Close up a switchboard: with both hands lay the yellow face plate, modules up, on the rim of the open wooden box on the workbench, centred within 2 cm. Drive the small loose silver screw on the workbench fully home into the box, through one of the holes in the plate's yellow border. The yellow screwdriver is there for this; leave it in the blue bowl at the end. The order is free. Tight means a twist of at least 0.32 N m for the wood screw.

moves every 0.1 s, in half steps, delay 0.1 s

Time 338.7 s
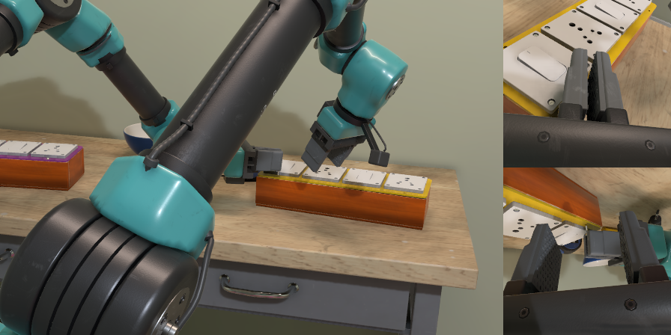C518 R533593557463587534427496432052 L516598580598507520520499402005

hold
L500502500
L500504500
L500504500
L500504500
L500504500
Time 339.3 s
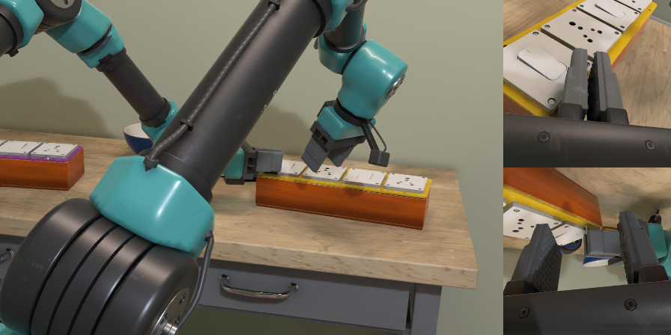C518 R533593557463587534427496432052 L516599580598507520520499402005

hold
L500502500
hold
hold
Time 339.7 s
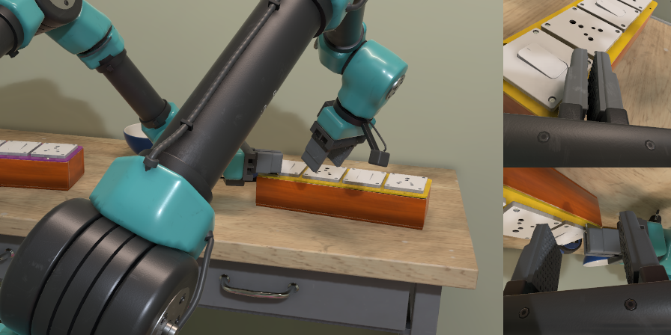C518 R533593557463587534427496432052 L516599580598507520520499402005

hold
L500498500500500500523
hold
hold
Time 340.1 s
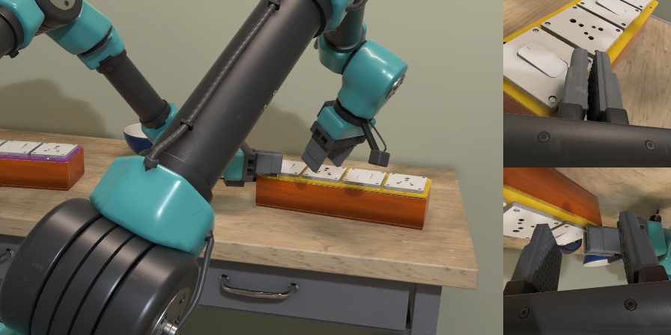C518 R533593557463587534427496432052 L516600580598507520520499402008

hold
hold
hold
hold
L496496498
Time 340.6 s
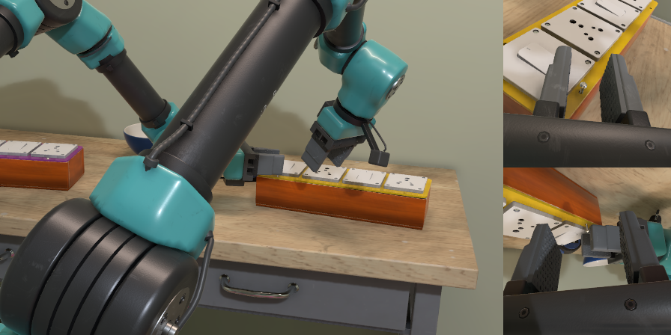C518 R533593557463587534427496432052 L516599580598507520520499402028

L492494499
hold
hold
hold
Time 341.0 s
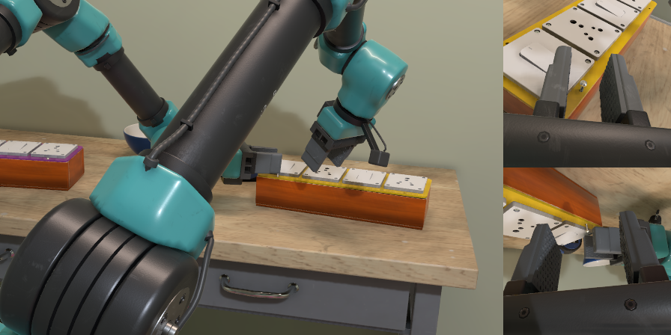C518 R533593557463587534427496432052 L515599580598507520520499402028

R496494496498506504490 L482488496
R491488493497510506500 L463478491502502500524
R489486493495512509500 L451470497514510503500
R489486495493512509500 L452472503529522509500
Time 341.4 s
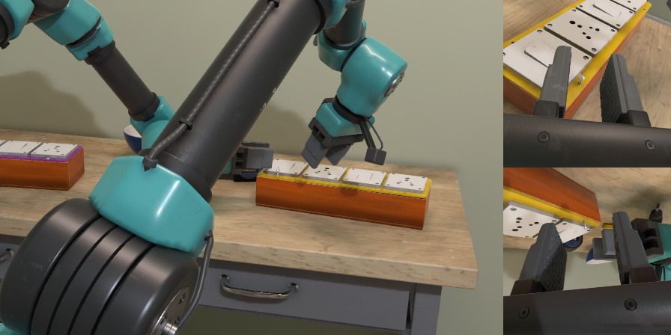C518 R532591556462586534424492435042 L510596578598507519519501402033

R489482493493514509500 L459470508539530512500
R487480491493518511500 L469474513547536514500
R485478489491518513500 L473478515549540513500
R485476489491518513500 L471480517549540513500
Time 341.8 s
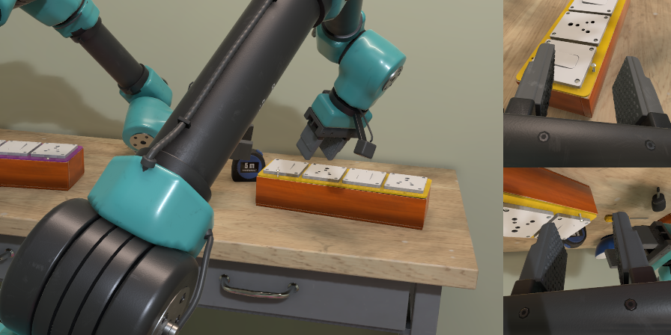C518 R529587554460585534418483446042 L501590580599513498494532406052

R485474489491520513500 L471484517549540513500
R485474489491520513500 L473488517549540511500
R485476489489520515500 L473490515549540509500
R485476489489520515500 L471492515549540511500
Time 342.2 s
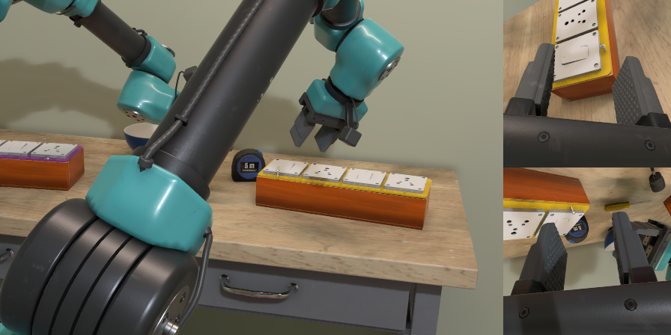C518 R525582552456583535413471460042 L495586584594526476465563430052

R485476489489518513500 L469496517549542511500
R483476490489518513500 L471498517547542510500
R483474490489518513500 L470502519547542510500
R485474489489518515500 L470502519547544510500
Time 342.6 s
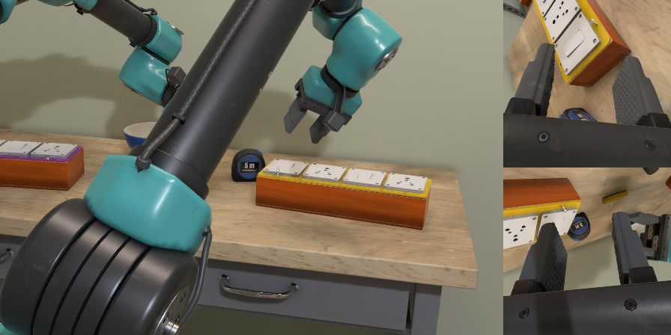C518 R522576549453581535412459476042 L488585588581544461444578472052

R485476489489518515500 L468506519545544510500
R485476489489520513500 L470508519545544510500
R483474490487518513500 L470510519545546510500
R483474490487518515500 L468512521545546512500
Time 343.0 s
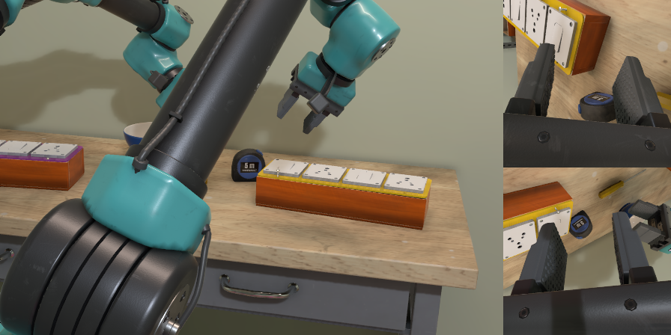C518 R518571547449579535415448493042 L481587593563564456437575520052

R485474489489518515500 L466516523543546512500
R485474487487518513500 L468518523542548514500
R483476490487516513500 L468522521542548514500
R483476492489516513500 L468524521542548514500
